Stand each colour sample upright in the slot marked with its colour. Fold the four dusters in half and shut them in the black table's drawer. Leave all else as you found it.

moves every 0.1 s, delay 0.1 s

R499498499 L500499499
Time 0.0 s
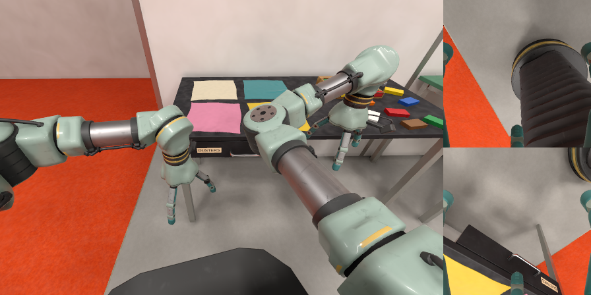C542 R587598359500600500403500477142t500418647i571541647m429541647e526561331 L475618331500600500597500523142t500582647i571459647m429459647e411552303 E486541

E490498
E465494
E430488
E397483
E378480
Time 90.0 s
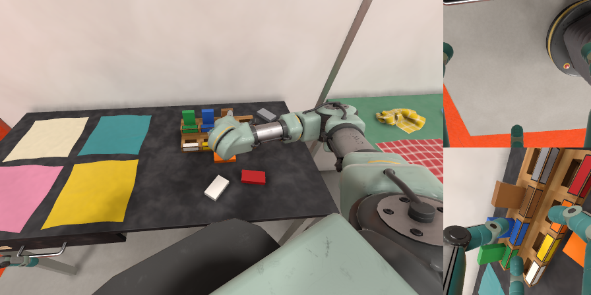C549 R507620380505556583483582445059t500481647i541523647m459523647e574582341 L376625262500600500588500548142t500582647i571459647m429459647e361551195 E472549

R497498482478508506500
R497500482478508506500
R497503481478508506500
R498509478478508506500
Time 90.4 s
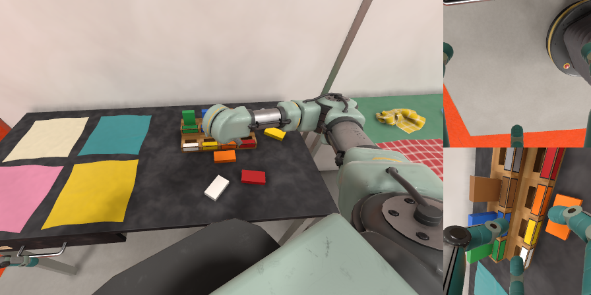C549 R506620374507575566472565429059t500481647i541523647m459523647e572578343 L376625262500600500588500548142t500582647i571459647m429459647e361551195 E472549

R498516476478508506500
R498522474478508506500
R498526474478508506500
R498528473478508506500
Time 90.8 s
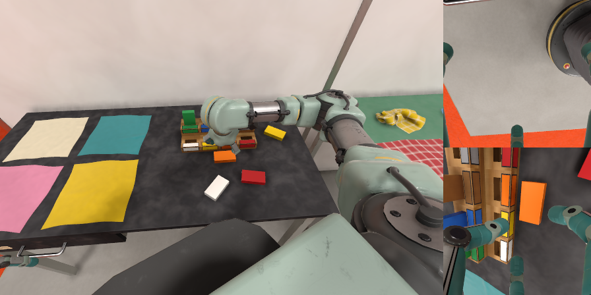C549 R505626366507589545461544419059t500481647i541523647m459523647e571576344 L376625262500600500588500548142t500582647i571459647m429459647e361551195 E472549

R498528473478508506500
R499529473478508506500
R499530474479508506500
R499531475480507506500
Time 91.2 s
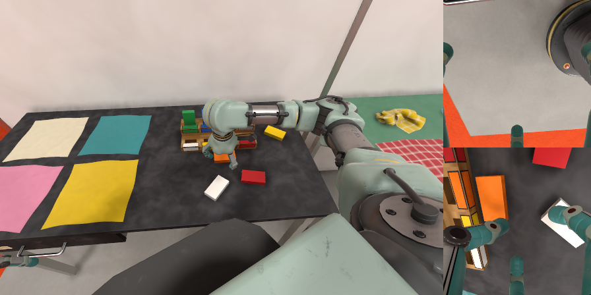C549 R504636357504598521452520415059t500481647i541523647m459523647e572580342 L376625262500600500588500548142t500582647i571459647m429459647e361551194 E472549

R499531477482506505500
R499526482485505505500
R500521486488504504500
R500518490492503503500
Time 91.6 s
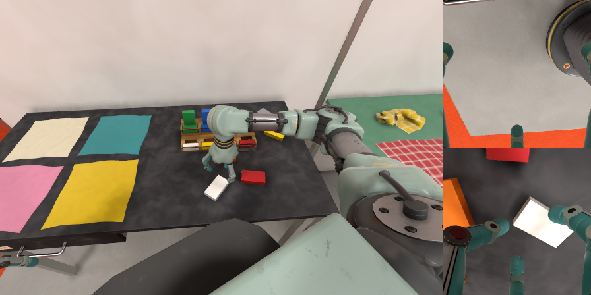C549 R503646349499600501445500416059t500481647i541523647m459523647e574585340 L376625262500600500588500548142t500582647i571459647m429459647e361551194 E472549

R501518494
R501518497
R501518499
R501516500
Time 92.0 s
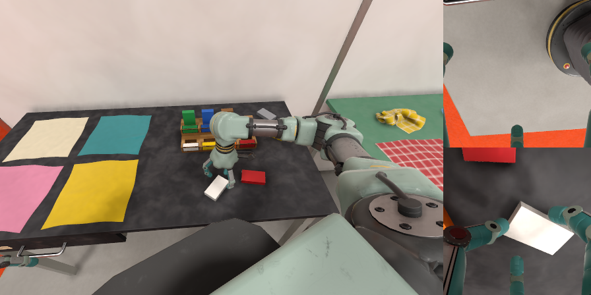C549 R503652347497600496443494418059t500481647i541523647m459523647e575589338 L376625262500600500588500548142t500582647i571459647m429459647e361551194 E472549

R501515500
R501512499
R501510499
R501506499
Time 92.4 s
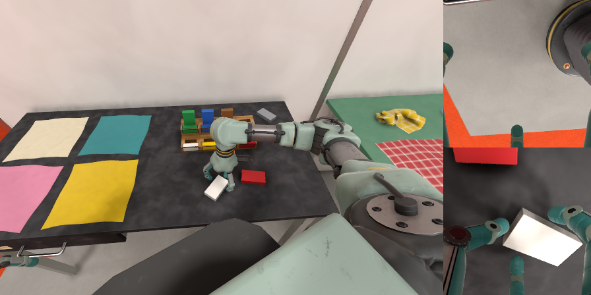C549 R503657347497600496444495418059t500481647i541523647m459523647e574592336 L376625262500600500588500548142t500582647i571459647m429459647e361551194 E472549

R501503500
R501501500
hold
hold
hold
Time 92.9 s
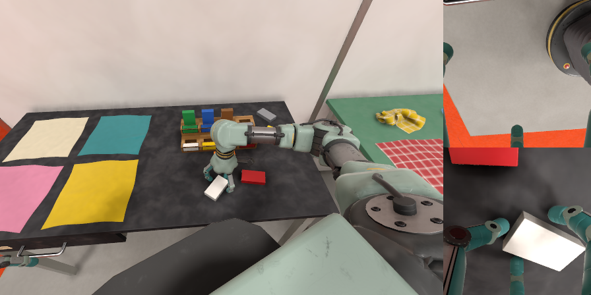C549 R503659347497600496444495418059t500481646i541523647m459523647e574593336 L376625262500600500588500548142t500582647i571459647m429459647e361551195 E472549

Rt500499500
R500500499
Re497504499
hold
R500500499t500499501
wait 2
Ri490495499m512494500
Rt500506500i489494500m510495501
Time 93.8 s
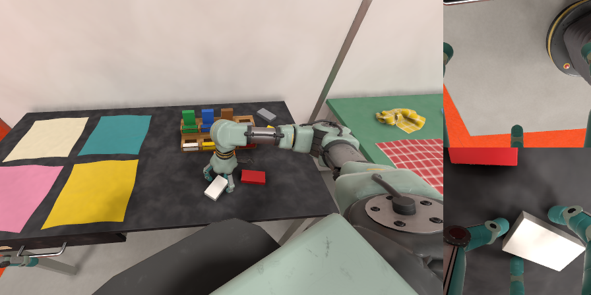C549 R503659347497600496443495418059t500481647i541523647m459523647e574594336 L376625262500600500588500548142t500582647i571459647m429459647e361551195 E472549

Rt500511500i490494501m510495501
Rt500510501i491495501m509494501
Rt500511499i490494500m510494500
Rt500509498i489494499m511494499
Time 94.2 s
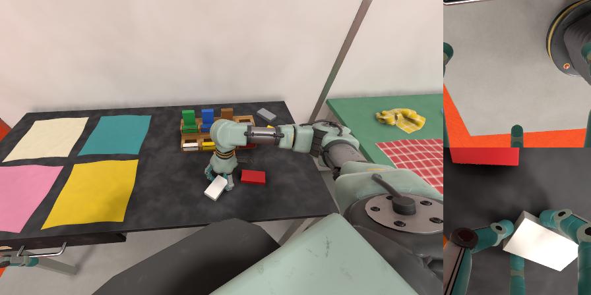C549 R503658348497600496443495418041t500488648i532518648m469518648e574594336 L376625262500600500588500548142t500582647i571459647m429459647e361551195 E472549

Rt500507496i488494498m512494498
Rt500504494
Rt500496496
Rt500494496i489496498
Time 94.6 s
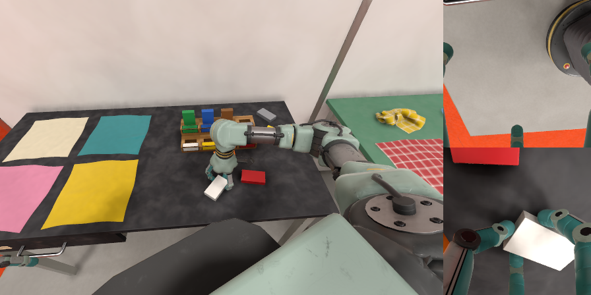C549 R503658348497600496444495418038t500488647i531516649m470516649e574594336 L376625262500600500588500548142t500582647i571459647m429459647e361551195 E472549

Rt500496496m511497498
Rt500502502
hold
hold
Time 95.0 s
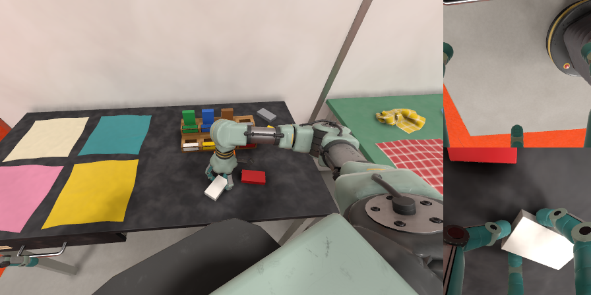C549 R503658347497600496444494418039t500484645i531515649m470514649e574594336 L376625262500600500588499548142t500582647i571459647m429459647e361551195 E472549

R502498500t500503501
R502493500t500504499
R502484499t500505498
R500475500501500499500
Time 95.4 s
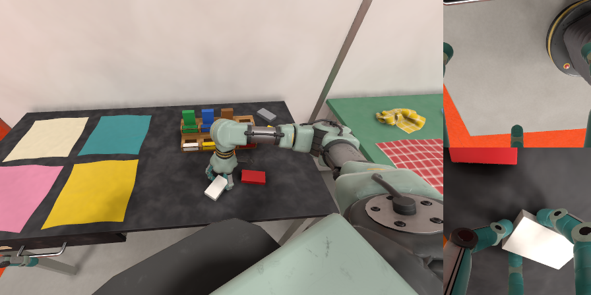C549 R503658347497600496444494418039t500486648i531515649m470515649e574594336 L376625262500600500588500548142t500582647i571459647m429459647e361551195 E472549

R496464504506498498500
R491458509511496497500
R487459514516494495500
R485465516518493495500
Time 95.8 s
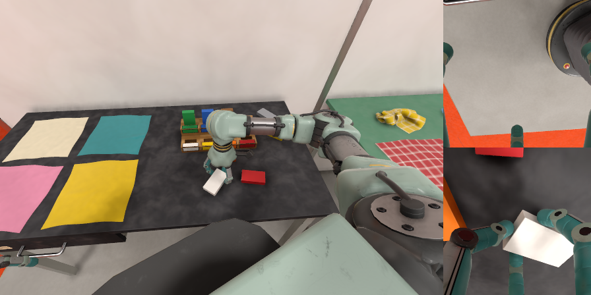C549 R501647349499600503446502416038t500487647i531516649m470516649e573588339 L376625262500600500588500548142t500582647i571459647m429459647e361551194 E472549

R484472517519493494500
R484475517519492494500
R484478517519492494500
R485480517519492494500
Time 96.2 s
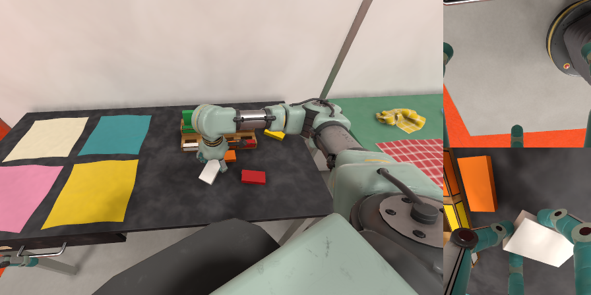C549 R496638355505597524454523415038t500487647i531516649m470516649e565582343 L376625262500600500588500548142t500582647i571459647m429459647e362551194 E472549

R485484516519493494500e474499504
R485487517519493494500e475502502
R485490517519493494500
R485491517520492494500
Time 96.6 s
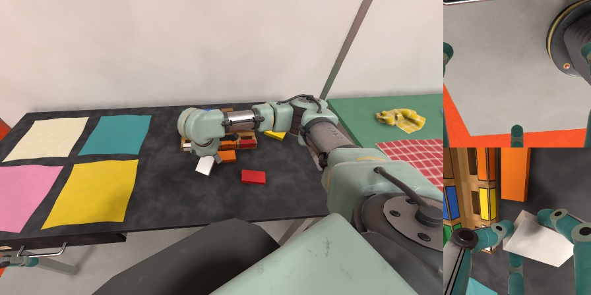C549 R491633362508589544463544418038t500487647i531516649m470516649e557580345 L376625262500600500588500548142t500582647i571459647m429459647e362551194 E472549

R485492517520492495500
R485492517520492495500
R485492517519493495500
R486493517519493494500
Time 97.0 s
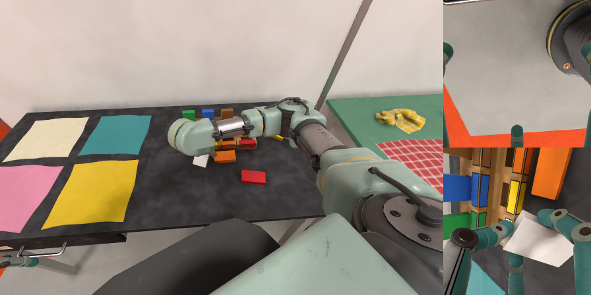C549 R486630368509577564473563427038t500487647i531516649m470516649e550582345 L376625262500600500588500548142t500582647i571459647m429459647e362551194 E472549

R486494517519493494500
R486496517519492494500
R486498517520492494500
R486500517520492494500
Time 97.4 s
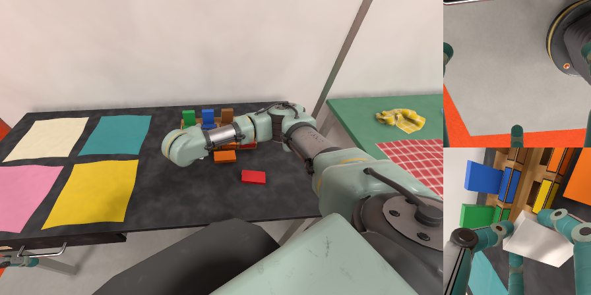C549 R481628375508561579484579441038t500487647i531516649m470516649e545584344 L376625262500600500588499548142t500582647i571459647m429459647e362551194 E472549

R486501517520492495500
R486501518519492495500
R486501518519492495500
R486502518519492494500
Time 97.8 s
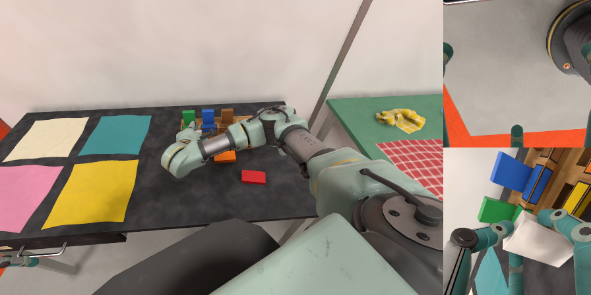C549 R476629381504542591494591459038t500487647i531516649m470516649e541586343 L376625262500600500588500548142t500582647i571459647m429459647e362551194 E472549

R487503518519493494500
R487505517518493495500
R489506515516494496500
R490507513514494496500
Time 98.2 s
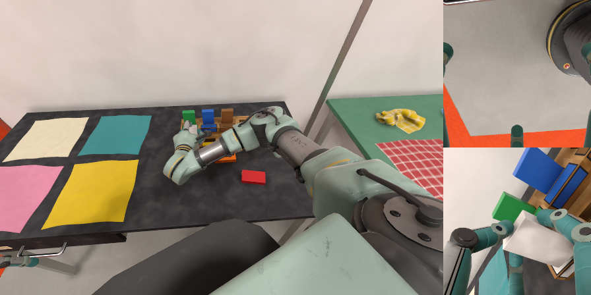C549 R471630387498521598503598479038t500487647i531516649m470516649e535587342 L376625262500600500588500548142t500582647i571459647m429459647e362551194 E472549

R493506509511495497500
R495505506507497498500
R499502503504498499500
R500500501
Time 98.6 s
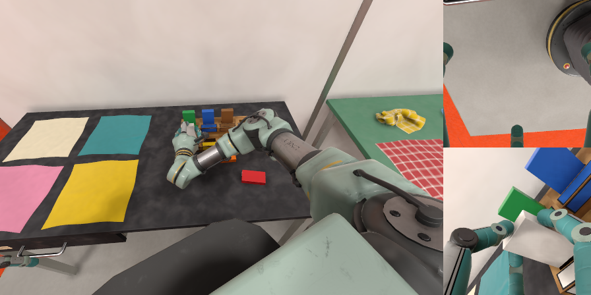C549 R468632391494510599507599491038t500487647i531516649m470516649e531588341 L376625262500600500588500548142t500582647i571459647m429459647e362551194 E472549

R501499500
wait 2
R501499499499500500500
R501499499498501500500
R501500499
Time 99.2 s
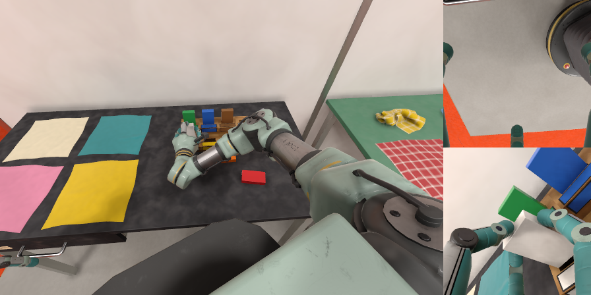C549 R468632391493509599507599492038t500487647i531516649m470516649e531589341 L376625262500600500588499548142t500582647i571459647m429459647e362551194 E472549

R501500499
R501501499
R501502499
R501502499
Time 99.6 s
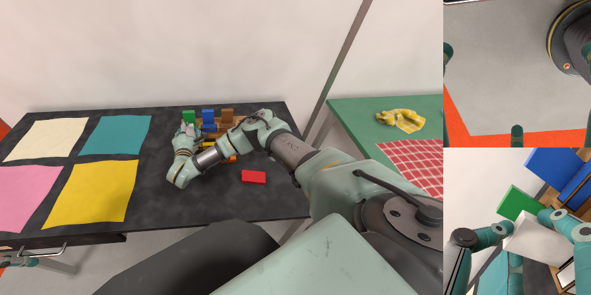C549 R467632391494511599507599490038t500487647i531516649m470516649e530589341 L376625262500600500588499548142t500582647i571459647m429459647e362551194 E472549

R501502499
R501501499
R502501499500500501500
R503502499500500502500
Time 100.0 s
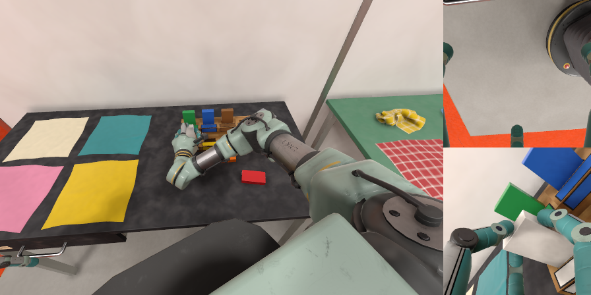C549 R467633391494511599507599490038t500487647i531516649m470516649e530589340 L376625262500600500588499548142t500582647i571459647m429459647e362551194 E472549

R504503500500500503500
R504503500
R503501500500500502500
hold
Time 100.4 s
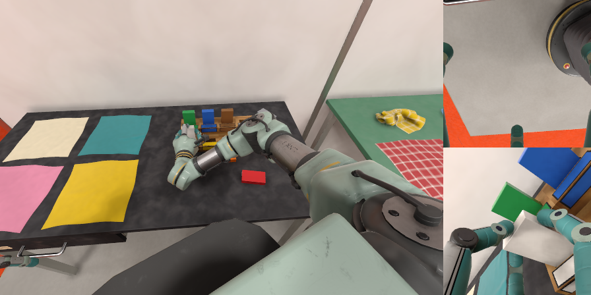C549 R468635391494510599505599490038t500487647i531516649m470516649e530590340 L376625262500600500588499548142t500582647i571459647m429459647e362551194 E472549

hold
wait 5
R502499499500500501500
R503502499500500502500
R504504499500500503500
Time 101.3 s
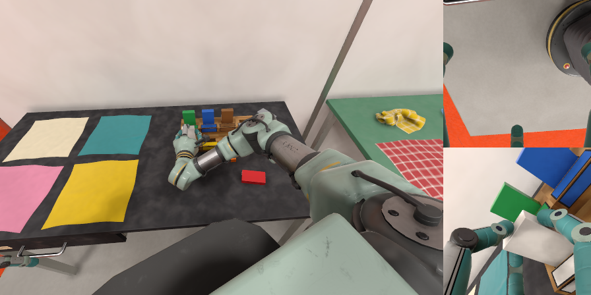C549 R468635391494510599504599490038t500487647i531516649m470516649e531590340 L376625262500600500588499548142t500582647i571459647m429459647e362551194 E472549

R504506500e497501499
R503505500
R502505500
R501504499
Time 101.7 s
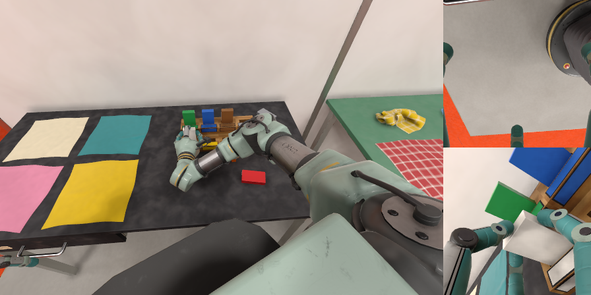C549 R469637391493510599501599490038t500487647i531516649m470516649e531591340 L376625262500600500588500548142t500582647i571459647m429459647e362551194 E472549

hold
R501501499
hold
hold
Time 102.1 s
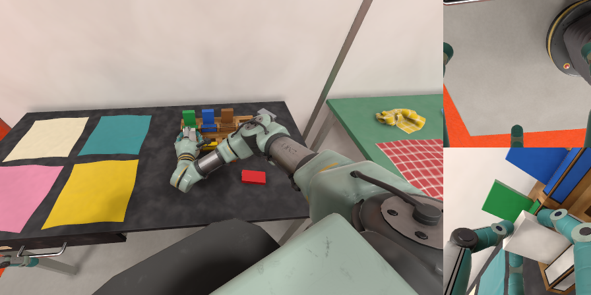C549 R469638391493510599501599490038t500487647i531516649m470516649e530592339 L376625262500600500588499548142t500582647i571459647m429459647e362551194 E472549

hold
Rt500491500i509505500m490506500
Rt500491498i513507500m487507500
Ri513508500m487508500
Rt500496500i509506499m490506499
Rt500500501i501502498m498502498
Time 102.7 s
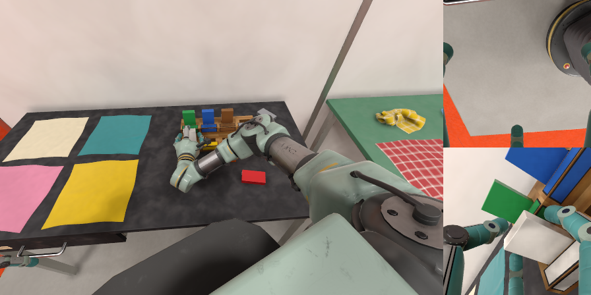C549 R469638391493510599502599490059t500479645i541522650m460521650e530592339 L376625262500600500588499548142t500582647i571459647m429459647e362551194 E472549

Rt500502501i498500498m501500498
Ri497499498m503500498
Rm502500499
hold
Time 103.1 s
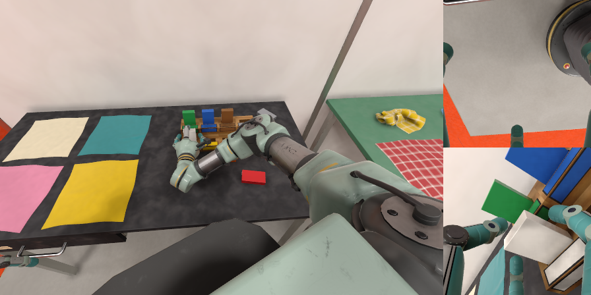C549 R469638391493510599502599490060t500480646i541523647m459523647e530592339 L376625262500600500588499548142t500582647i571459647m429459647e362551194 E472549

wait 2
R502498493
R503497485
R504495473
R505493466499501501500
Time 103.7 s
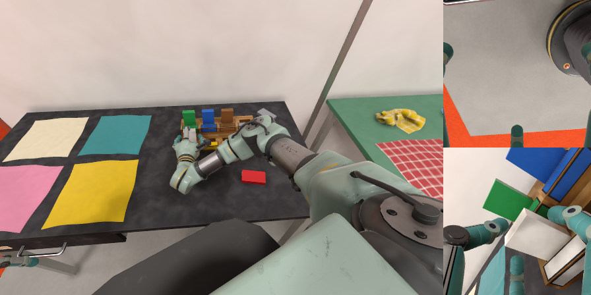C549 R469638389493510599502599490059t500480646i541523647m459523647e530592339 L376625262500600500588499548142t500582647i571459647m429459647e362551194 E472549

R507490466496504504500
R510487472492507507500
R513484476489511510500e511514494
R515482479487513512500e511517492
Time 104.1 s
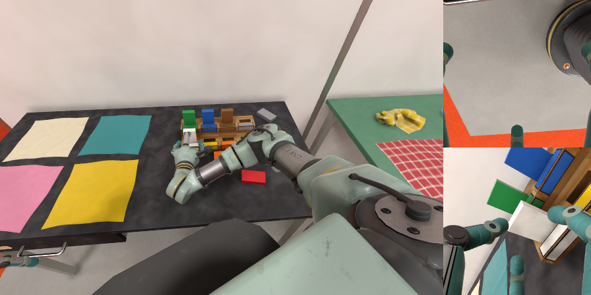C549 R471635378497516599496599484059t500480646i541523647m459523647e534597337 L376625262500600500588499548142t500582647i571459647m429459647e362551195 E472549

R515484482486514512500
R515486488486514512500
R515490495486515512500
R515494500486515513500
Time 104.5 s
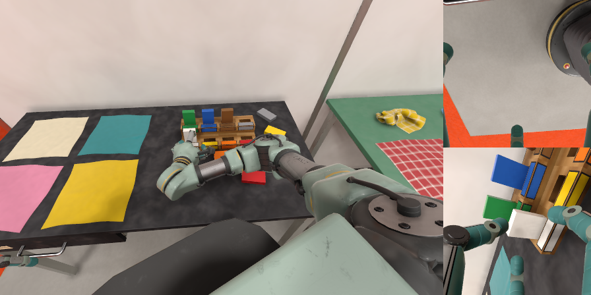C549 R476631373509532594480593471059t500480646i541523647m459523647e538603334 L376624262500600500588499548142t500582647i571459647m429459647e362551195 E472549

R515497503485515513500
R515498504485514513500
R515497505485514513500
R514497505485514513500
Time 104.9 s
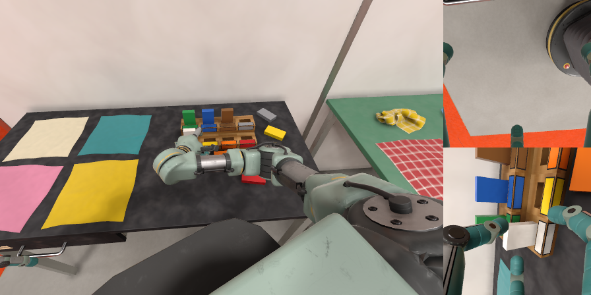C549 R481630374518549585461583460059t500480646i541523647m459523647e539609330 L376624262500600500588499548142t500582647i571459647m429459647e362551195 E472549

R514497505485515513500e495509491
R514497505485515513500
R514497504486515513500e488514485
R514497504486514513500e476524472
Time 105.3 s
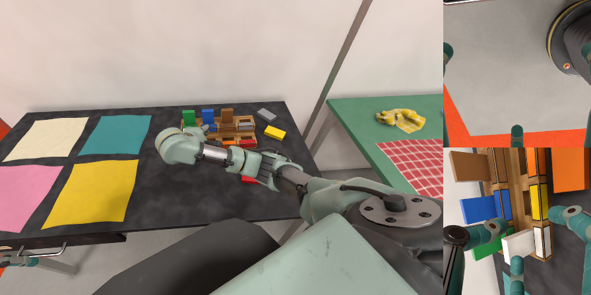C549 R485630375523566572443569455059t500480646i541523647m459523647e538613327 L376625262500600500588499548142t500582647i571459647m429459647e362551195 E472549

R515499503486514512500e466528463
R517502502485514512500e459525460
R518504500485515512500e458516465
R518506499485515512500e460508471
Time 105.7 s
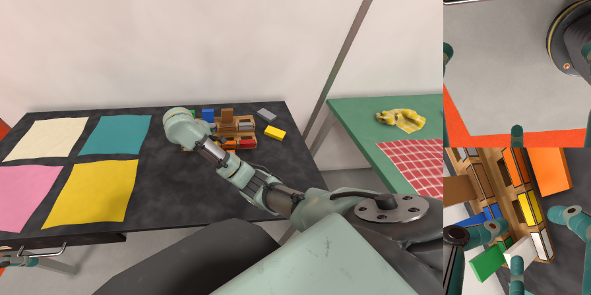C549 R489631376522580556427552455059t500480646i541523647m459523647e529621316 L376625262500600500588499548142t500582647i571459647m429459647e362551195 E472549

R518508498485515512500e461501477
R517509498485515512500e462496482
R517509498486515513500e464492487
R517508498486515513500e465488492
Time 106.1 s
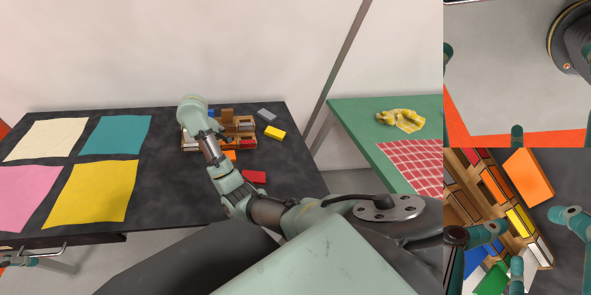C549 R494634375518591538414533461059t500480646i541523647m459523647e516623307 L376625262500600500588500548142t500582647i571459647m429459647e362551195 E472549

R517508498486515512500e468484497
R517509497485514512500e471482501
R516513497485514512500e478482505
R516517497485514513500
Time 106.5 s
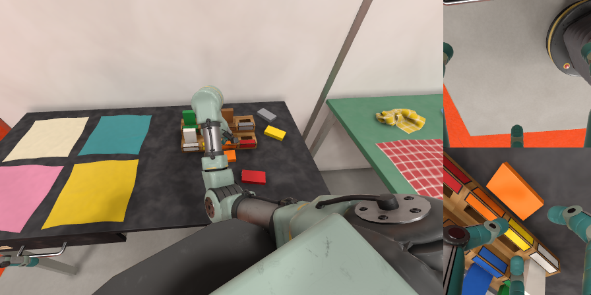C549 R499638374509598520405515472059t500480646i541523647m459523647e505619304 L376625262500600500588499548142t500582647i571459647m429459647e362551195 E472549

R515520498486513511500
R513521498488512510500e497491509
R511518498491509508500
R508516498494507506500
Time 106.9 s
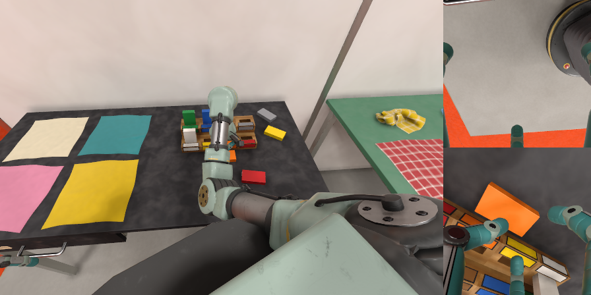C549 R503645373498600504401499486059t500480646i541523647m459523647e501615307 L376625262500600500588500548142t500582647i571459647m429459647e362551195 E472549

R506515499496504504500
R504516499
R503516499
R501514499
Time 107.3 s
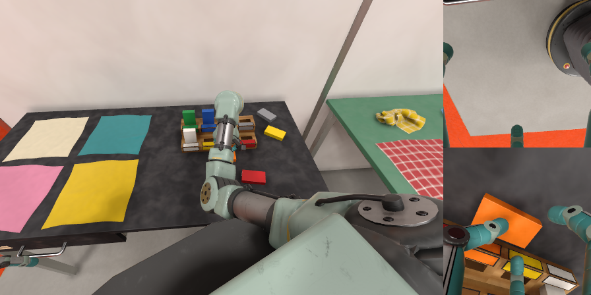C549 R505650373494600499401494491059t500480646i541523647m459523647e502615308 L376625262500600500588499548142t500582647i571459647m429459647e362551195 E472549

R501511500
R501508500
hold
R501503499
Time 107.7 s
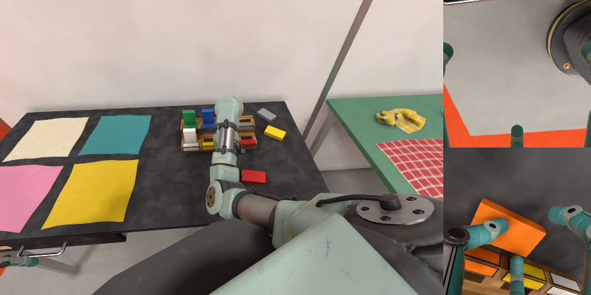C549 R505654373494600499401494491059t500481646i541523647m459523647e506618307 L376625262500600500588499548142t500582647i571459647m429459647e362551195 E472549

Rt500500501
R500501499500500500500t500500502
hold
Rt500498503
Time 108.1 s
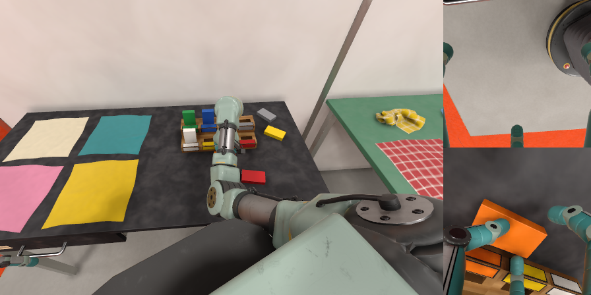C549 R505654373495600499401495491058t500482646i541523647m459523647e506618307 L376625263500600500588499548142t500582647i571459647m429459647e362551195 E472549

R500502499
Rt500496502
R500503498t500495501
R500503496t500495499
R501502494t500494498
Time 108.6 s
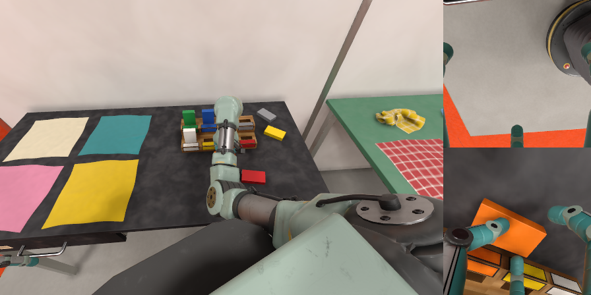C549 R505654373495600499401495491059t500481648i541523647m459523647e506618307 L376625263500600500588499548142t500582647i571459647m429459647e362551195 E472549

R502502491t500495498
R503501488t500497499
R503500487t500500501
R502500486t500503503m501500499
